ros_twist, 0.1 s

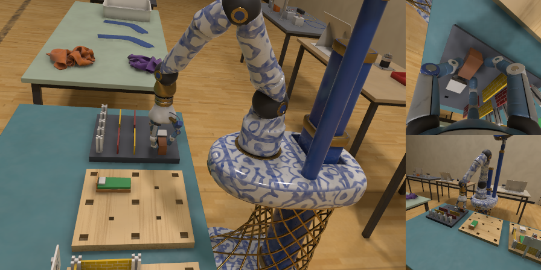R 381 -84 40, -1 0 -100, 100 0 -1, 45, tips 0 -30 147, 27 16 146, -26 15 146. Base. Camera 497 920 692, -22 -83 -51, -98 17 15

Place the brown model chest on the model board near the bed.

twist: {linear: {x: 0.000, y: 0.002, z: -0.009}, angular: {x: 0.00, y: 0.00, z: 0.00}}
gripper: {position: 0.035}
thumb: {thumb_x: 0.000, thumb_y: -0.035, thumb_z: -0.009}
index: {index_x: 0.033, index_y: 0.024, index_z: -0.009}
middle: {middle_x: -0.023, middle_y: 0.014, middle_z: -0.009}
cmd_vel: {linear: {x: 0.000, y: 0.000}, angular: {z: 0.00}}
